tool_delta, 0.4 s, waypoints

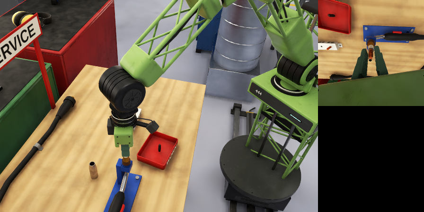R -71 673 545, 0 100 0, 6 0 -100, 19. Camera 841, 3 66 75, 100 -4 0

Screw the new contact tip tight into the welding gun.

R500500500500500424500
